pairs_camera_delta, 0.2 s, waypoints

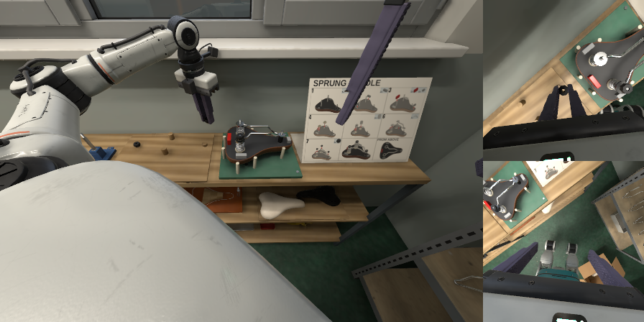R 194 -31 188, 0 69 73, 75 48 -46, 128. L -127 -158 602, 6 60 80, 85 38 -35, 22. Base. Camera 467, 0 -69 -73

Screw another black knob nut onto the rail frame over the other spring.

R: position x=+0 y=+0 z=+0 rotation rx=+0.0 ry=-0.1 rz=+0.1 | L: position x=+58 y=-14 z=-15 rotation rx=+0.0 ry=-0.7 rz=-0.7 grip=-22
